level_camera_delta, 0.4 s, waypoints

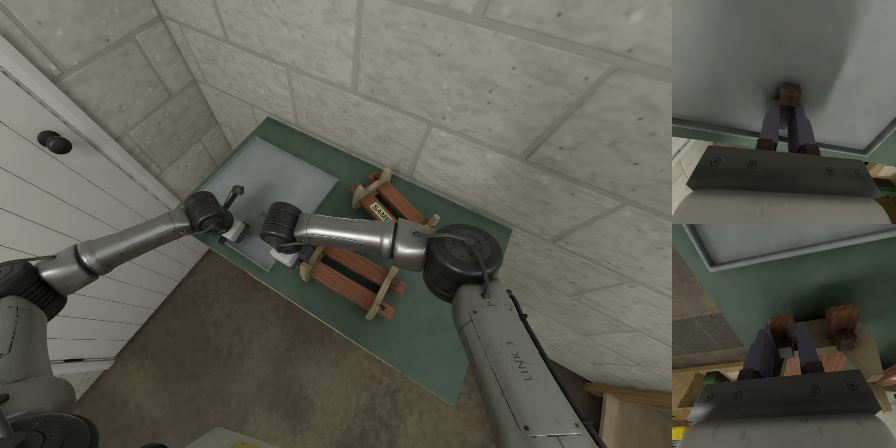R -95 629 209, 8 100 -5, 52 0 86, 30. L -288 681 298, 7 99 12, 88 0 -48, 14. Base. Head 15 64. Camera 701, 0 90 44, 100 0 0

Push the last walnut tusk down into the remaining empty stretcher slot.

R495434503 L500500500500500500486 B500500500 E499500
